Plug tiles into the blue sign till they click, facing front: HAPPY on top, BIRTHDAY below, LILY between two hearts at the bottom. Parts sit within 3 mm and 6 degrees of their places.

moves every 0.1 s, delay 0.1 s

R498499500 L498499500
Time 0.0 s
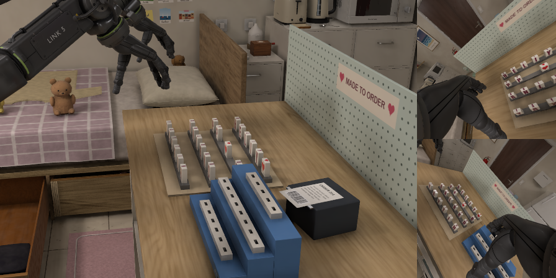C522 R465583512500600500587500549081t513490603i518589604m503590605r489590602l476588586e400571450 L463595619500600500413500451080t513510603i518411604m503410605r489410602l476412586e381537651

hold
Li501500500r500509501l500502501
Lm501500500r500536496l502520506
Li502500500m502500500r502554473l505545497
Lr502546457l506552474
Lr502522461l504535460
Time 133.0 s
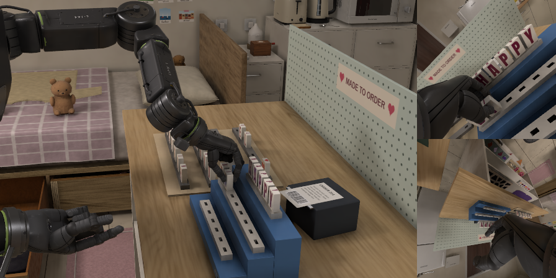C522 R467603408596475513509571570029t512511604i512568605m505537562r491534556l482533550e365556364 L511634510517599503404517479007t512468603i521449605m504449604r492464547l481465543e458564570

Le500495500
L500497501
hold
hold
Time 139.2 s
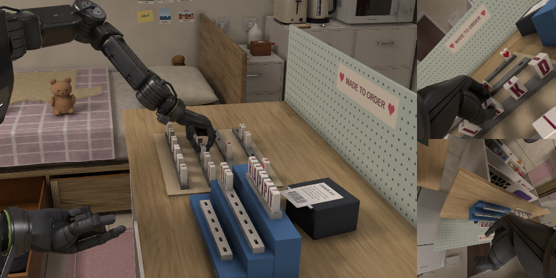C522 R468603409596475513509571570029t512511604i512568605m505537562r491534556l482533550e365556364 L498646579519598503403519482010t512473604i520451605m505450605r492466551l483467546e416569615

Lt502489497r500500498l500500498
L499498500
L499491500
L499482500r500499498l500499499
L499470497
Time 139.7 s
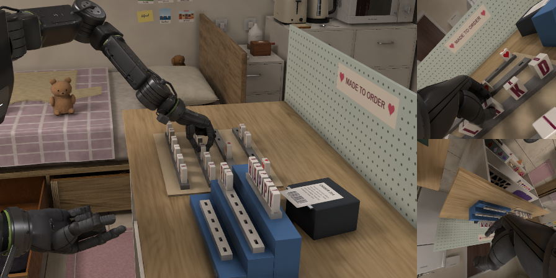C522 R468603409596475513509571570029t512511604i512568605m505537562r491534556l482533550e365556364 L498646579518598503403519483010t513473604i520451605m505450605r492466549l482467544e416569615

L499463493
L500461484
L501465472
L503473458500499501500r499499499l500499499
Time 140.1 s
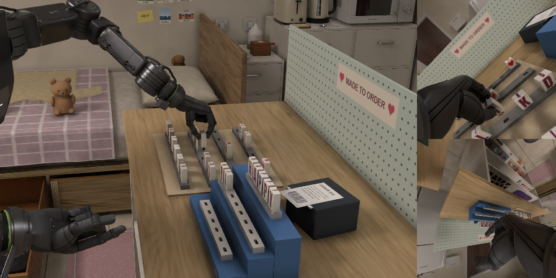C522 R468603409596475513509571570029t512511604i512568605m505537562r491534556l482533550e365556364 L498635577519598503403519482010t513473604i520451605m505451605r492465548l482466543e413567616

L503481446
L504487439
L503490436e549490469
L503492435500500501500
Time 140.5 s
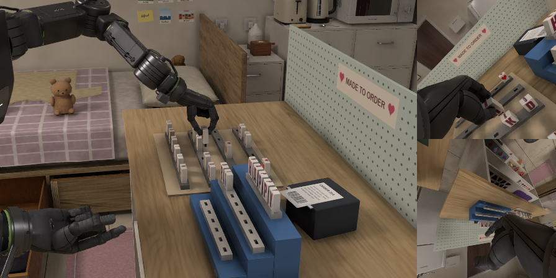C522 R468603409596475513509571570029t512511604i512568605m505537562r491534556l482533550e365556364 L499627561518598504403518481010t513473604i520451605m505451605r491465547l482465542e423565611

L504492435
L505494435499500501500
L506496435499500501500e545491449
L507497434499500501500e543481442
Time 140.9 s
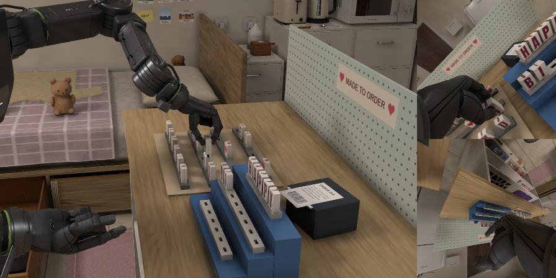C522 R468603408596475513509571570029t512511604i512568605m505537562r491534556l482533550e365556364 L501625538517599504403517481010t513473604i520451605m505451605r491465547l482465542e440562598

L508498435e540472432
L510499438e533475432
L512500443500499500500e525485439
L516503453
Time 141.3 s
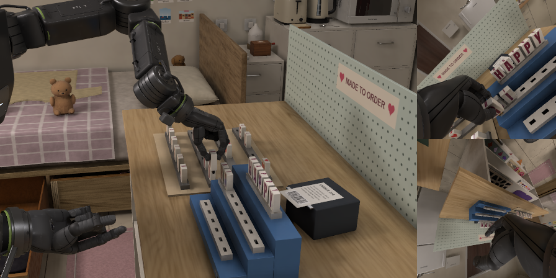C522 R468603408596475513509571570029t512511604i512568605m505537562r491534556l482533550e365556364 L504624516516599503403516481010t513473604i520451605m505451605r491465547l482465542e454555577

L520505465499500501500
L521507480
L518507492
L512505500
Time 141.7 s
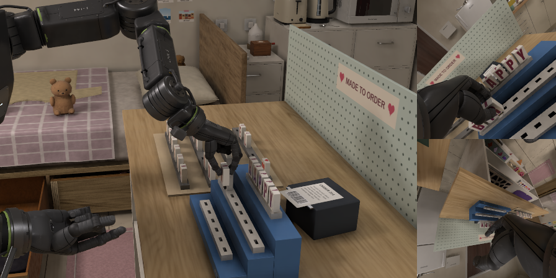C522 R468603408596475513509571570029t512511604i512568605m505537562r491534556l482533550e365556364 L511626502514599503403515480010t513473604i520451605m505451605r491465547l482465542e459555562

hold
hold
hold
L499499501
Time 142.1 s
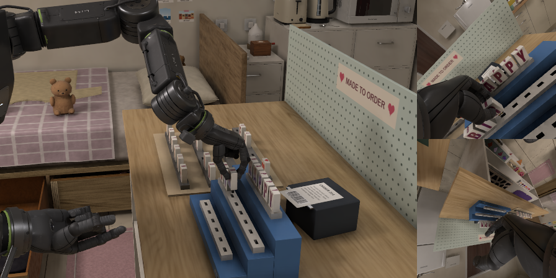C522 R468603408596475513509571570029t512511604i512568605m505537562r491534556l482533550e365556364 L514627501514599503403515480010t513473604i520451605m505451605r491465547l482465542e460557561

hold
hold
hold
L499499502
L499499502500499500500
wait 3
L499503501501499500500
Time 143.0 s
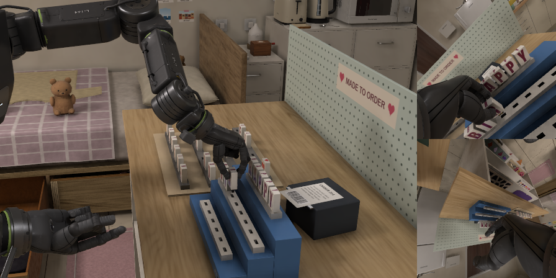C522 R468603408596475513509571570029t512511604i512568605m505537562r491534556l482533550e365556364 L514627502514599503403515480010t513473604i520451605m505451605r491465547l482465542e460557561

L500506502501498501500
L500507502
L500506502
L499505501
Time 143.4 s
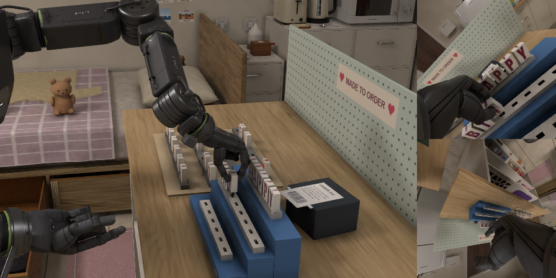C522 R468603408596475513509571570029t512511604i512568605m505537562r491534556l482533550e365556364 L514629502513599504403514478010t513473604i520451605m505451605r491465547l482465542e460558560

L499505501
L499504501
L499504501
hold
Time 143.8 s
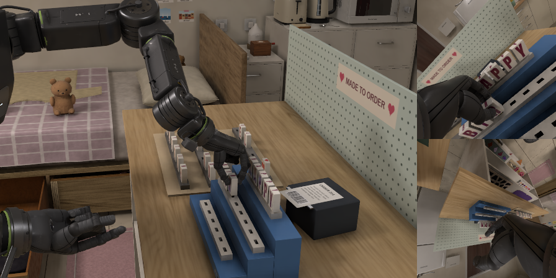C522 R468603408596475513509571570029t512511604i512568605m505537562r491534556l482533550e365556364 L514631502513599504403514478010t513473604i520451605m505451605r491465547l482465542e460559560

hold
hold
hold
L499503501t502477490i497512495m500510495r500500501l500500501e501501496
L499507501t505462478i496520490m499518490e501502496
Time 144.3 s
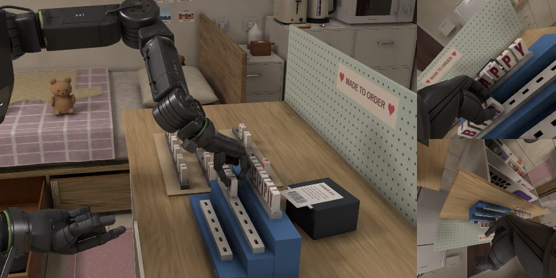C522 R468603408596475513509571570029t512511604i512568605m505537562r491534556l482533550e365556364 L514632502513599504403514478010t513473604i520451605m505451605r491465547l482465542e460560560

L499511501t507455468i495525486m498522486e501504496
L499513501i496526485r500499500
L500516502500500500500t508456468m498523485r500499499
L500519502i495527485
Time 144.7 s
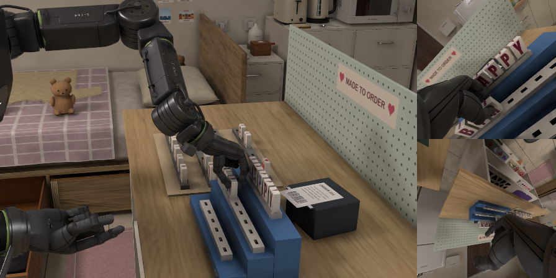C522 R467602408596475513509571570029t512511604i512568605m505537562r491534556l482533550e365556364 L514633502514599504404515478007t512471603i519451605m506451604r491464548l481465543e461560559

Li495526486
hold
L501510502
L501504502
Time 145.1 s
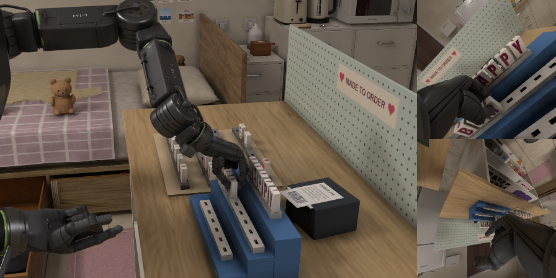C522 R467602408596475513509571570029t512511604i512568605m505537562r491534556l482533550e365556364 L514634501515599504404516478007t512470603i520451605m505450604r491464547l481465543e461561559

L501499502
L501497502
L501497502
hold
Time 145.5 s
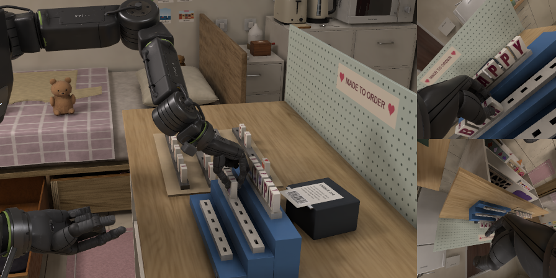C522 R468603408596475513509571570029t512511604i512568605m505537562r491534556l482533550e365556364 L514633502513599504403514478007t513471603i520452605m505451604r491464547l481465543e461560559

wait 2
L500499501t506462477i496519490m499517490
L500500501t501486495i499507497m500506497
Lt500501500i500499500m500499500
Lt500501500i500499500m500499500
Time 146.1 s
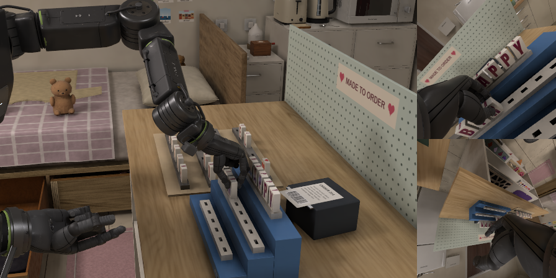C522 R468603408596475513509571570029t512511604i512568605m505537562r491534556l482533550e365556364 L514633502513599504404514478009t512473604i520452605m505451604r491464547l481465543e461560559

Lt500501500i500498500m500498500
Lt500501499i500498500m500498500
Lt500504499i500494500m500494500r500501501l500500501
Lt500506500i500493500m500493500r500500503
Lt500505501i500494500m500495501r500502505l501502503
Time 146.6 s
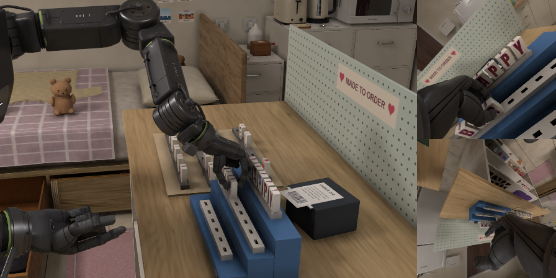C522 R468603408596475513509571570029t512511604i512568605m505537562r491534556l482533550e365556364 L514633502513599504404514478015t512476603i520448605m505448605r491464547l481465543e461560559

Lt500501501i500497500m500497501r500501503l500501503
L498493502t500504501i500493500m500491501r500503504l501502505
L496484502t500504500m500489500r500501503
L493477507m500488500e497485508
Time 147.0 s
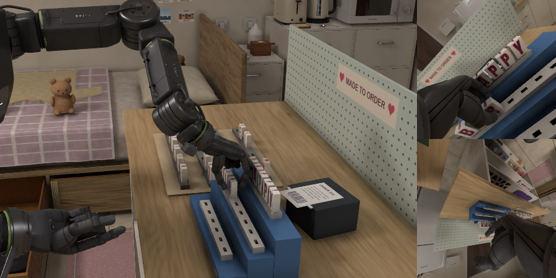C522 R468603408596475513509571570029t512511604i512568605m505537562r491534556l482533550e365556364 L514633502514599504403514478025t512481604i520442605m505443605r492466552l481467547e461560559

L491475515m500490500e494481517
L487480530i500499500m500496500r500500501l500500501e490484530
L482487544500501499500m500502500e485488542
L480494555m500504500e479492553
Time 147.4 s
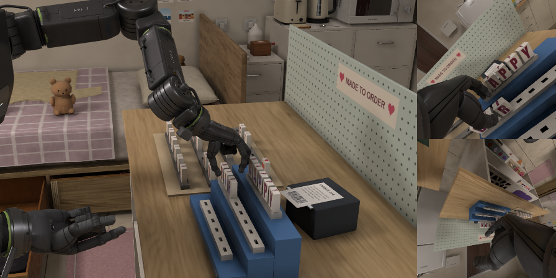C522 R468603408596475513509571570029t512511604i512568605m505537562r491534556l482533550e365556364 L511626506514599504404514478037t512484604i520437605m505432605r492467554l482467550e459555565

L478497561500501499500m500504500e474496556
L477501563e469499557
L476502562500501499500e464501556
L474505561e460506554
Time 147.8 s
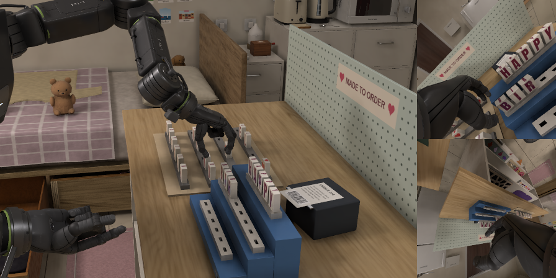C522 R468603409596475513509571570029t512511604i512568605m505537562r491534556l482533550e365556364 L505624525516599504403516479036t512485604i520437605m505436605r492467555l482467550e450553584

L473507560
L472510559500501499500e448523553
L471512559e441531550
L470514558e436532546
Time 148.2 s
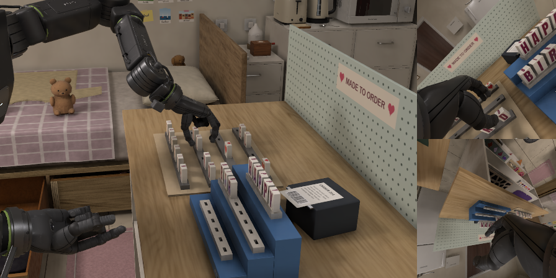C522 R468603408596475513509571570029t512511604i512568605m505537562r491534556l482533550e365556364 L496626546517599503403517480036t512485604i520436605m505436605r492467555l482467550e435556602

L470515558501501499500e432527536
L472516554
L475518548
L480519537500500499500
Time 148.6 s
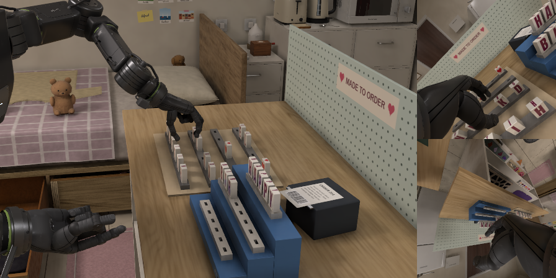C522 R468603409596475513509571570029t512511604i512568605m505537562r491534556l482533550e365556364 L486631565518598504403518482036t512485604i520436605m505436605r492467555l482467550e412566616

L486520526
L491516516
hold
hold
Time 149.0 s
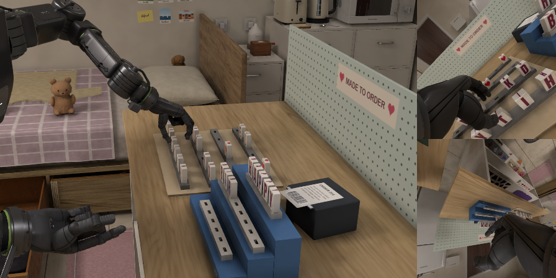C522 R468603409596475513509571570029t512511604i512568605m505537562r491534556l482533550e365556364 L481638576519598504403519482036t512485604i520436605m505436605r492467555l482467550e401569620

hold
L499500500
hold
L500501500t500497500i500503500m500503500
L500507500t500496500i500505500m500505500
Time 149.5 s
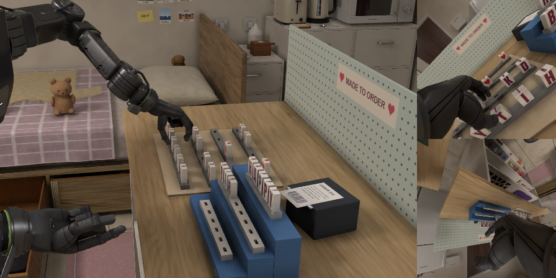C522 R468603409596475513509571570029t512511604i512568605m505537562r491534556l482533550e365556364 L480639576519598504404519482036t512485604i520437605m505436605r492467555l482467550e401569620

L500513500500501500500t500496500i500505500
L499517500t500496500i500505500m500505500
L499517500t500496500i500505500m500505500
L499513500i500505500m500505500
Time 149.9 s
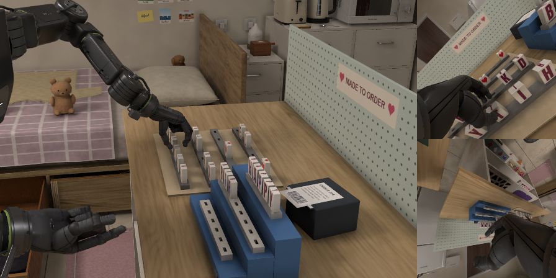C522 R468603409596475513509571570029t512511604i512568605m505537562r491534556l482533550e365556364 L480643576518598503403519482025t512480604i520442605m505442605r492467555l482467550e403569619

L499509500t500496500i500505500m500505500
Lt500496500i500505500m500505500
Lt500496500i500505500m500505500
Lt500496500i500505500m500505500
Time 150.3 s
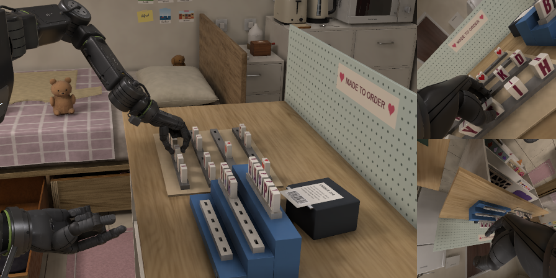C522 R468603409596475513509571570029t512511604i512568605m505537562r491534556l482533550e365556364 L480646576518598503403519483015t512476604i520448605m505448605r492467555l482467550e405569619

Lt500496500i500506500m500505500
Lt500499500i499501500m500501500
Lt501494498i499503498m500502498r500499500l500500499
Lt501489496i499504497m500504497r500500498l501500498
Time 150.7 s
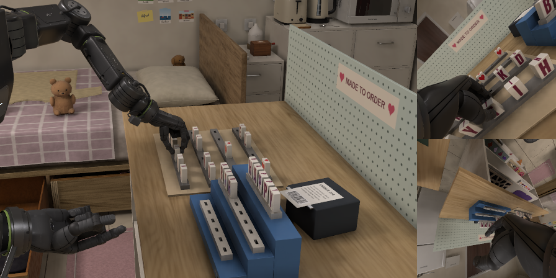C522 R468603409596475513509571570029t512511604i512568605m505537562r491534556l482533550e365556364 L480646576519598503403519483012t512475605i520451606m505451606r492467555l482467550e405569619

Lt502487496i499506498m500505497
Lr500500498l501499498
Lt501489497r500500498l501500498
L499500499r500500498
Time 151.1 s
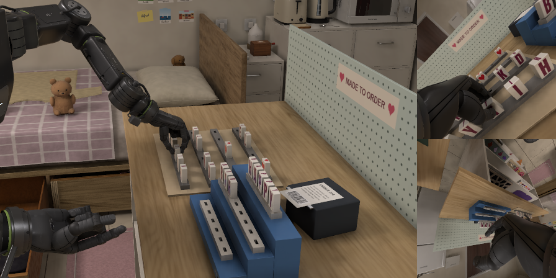C522 R468603409596475513509571570029t512511604i512568605m505537562r491534556l482533550e365556364 L480646576518598503403519483010t513474604i520451606m506451605r492467553l483467548e405569619

Lr500500498l500500498
hold
Lm499505498r500500498l500500498
hold
Lr500500498l500499498
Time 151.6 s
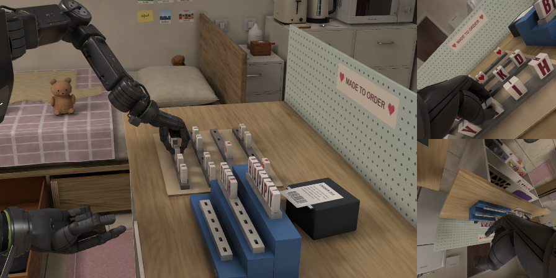C522 R468603409596475513509571570029t512511604i512568605m505537562r491534556l482533550e365556364 L480646576518598503403519483010t512474604i520452606m505451605r492467550l482467545e405569619

L500499500
L500493500
L499484500r500499499l500499499
L500472498
L500463494
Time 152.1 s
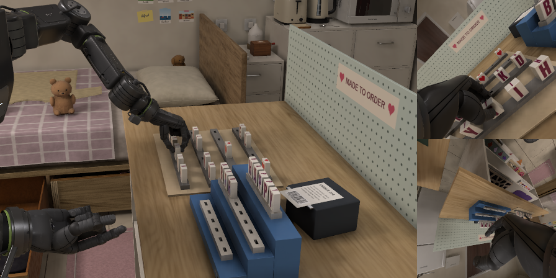C522 R468603409596475513509571570029t512511604i512568605m505537562r491534556l482533550e365556364 L481645576518598503403519483010t512474604i520451606m505451605r492466548l482466544e404569619

L504460484
L508465472r500499499
L513474457500499501500
L518484445e557497479
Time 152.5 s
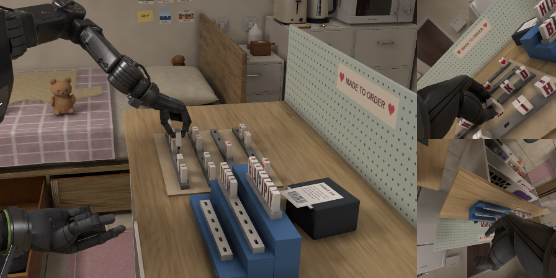C522 R467603409596475513509571570029t512511604i512568605m505537562r491534556l482533550e365556364 L482632571519598503403519482010t512474604i520452606m505451605r492466548l482465543e403568619

L520490437e568498470
L520494433
L520494432499500501500
L520495432e563496450
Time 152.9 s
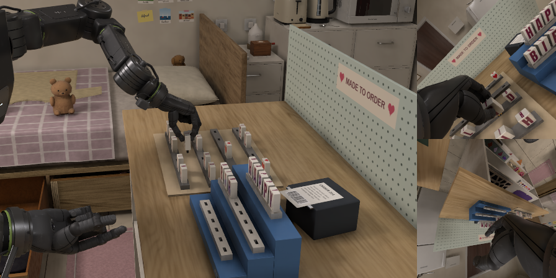C522 R468603409596475513509571570029t512511604i512568605m505537562r491534556l482533550e365556364 L489628552517598504403518481010t512474604i520452606m505451605r492465547l482465543e424567610

Re501500500 L520495432e560487442
L520494432e555476435
L520494433500500501500e548470430
L520494433e540466425
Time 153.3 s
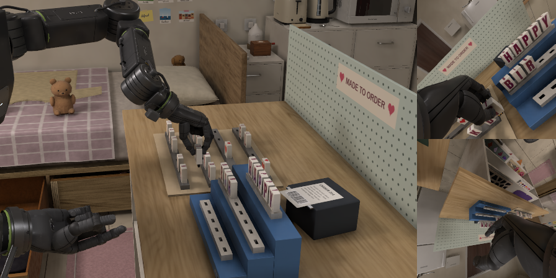C522 R468603409596475513509571570029t512511604i512568605m505537562r491534556l482533550e365556364 L496627528516599503403516481010t512474604i520452606m505451605r492465547l482465543e446563592

L521495434e531468424
L522495436500499500500e523477427
L524497444e515484434
L527500455499499500500e510495445
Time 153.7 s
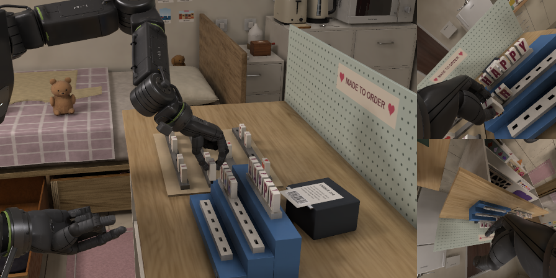C522 R468603408596475513509571570029t512511604i512568605m505537562r491534556l482533550e365556364 L504625505515599504403515481010t512474604i520452606m505451605r492465547l482465543e458553566

L527504470499500500500e506503462
L524506485
L517506496
hold
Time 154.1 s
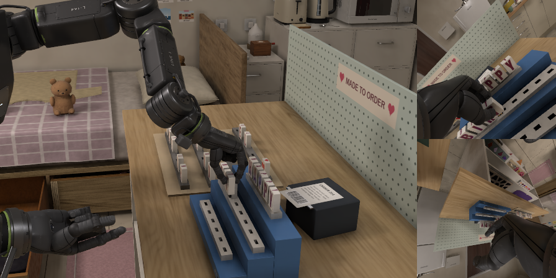C522 R468603408596475513509571570029t512511604i512568605m505537562r491534556l482533550e365556364 L513626492514599504403515480010t512474604i520452606m505451605r492465547l482465543e461552551

L503501502
hold
hold
hold
hold
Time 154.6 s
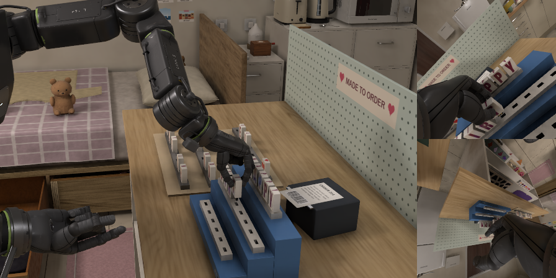C522 R468603408596475513509571570029t512511604i512568605m505537562r491534556l482533550e365556364 L516627492515599503403515480010t512474604i520452606m505451605r492465547l482465543e461554550

hold
L499499502
hold
L499499502
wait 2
L499503502498500500500
L499506503497499499500m500504499r499499500
L499507503
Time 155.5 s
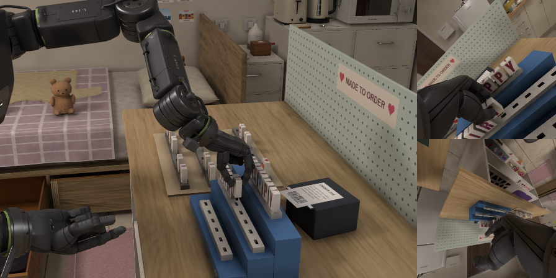C522 R468603408596475513509571570029t512511604i512568605m505537562r491534556l482533550e365556364 L516627493515599503403515480010t512474604i520452606m505451605r492465547l482465543e461554551

L500506502
L499505502
L499505501
L499505501
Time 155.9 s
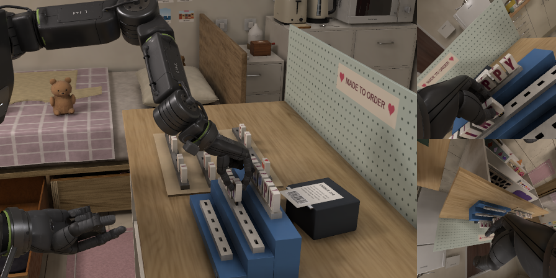C522 R468603408596475513509571570029t512511604i512568605m505537562r491534556l482533550e365556364 L516630493515599501403515479010t512474604i520451606m505451605r491464547l482465543e461556551

L499504501
L499503501
hold
hold
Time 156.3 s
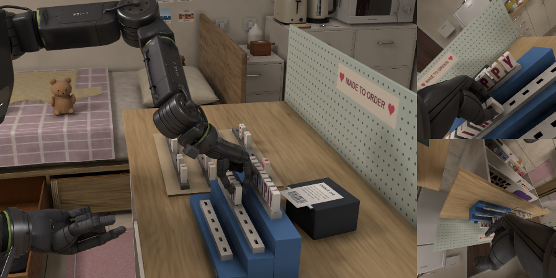C522 R468603408596475513509571570029t512511604i512568605m505537562r491534556l482533550e365556364 L516632493515599501403515479010t512474604i520451606m505451605r491464547l482465543e461557551

hold
L499503501t501484495i498509496m500507497
L499506501t504469485i497517492m499514492r500500501l500500501
L499510501t508457471i495524486m498522486
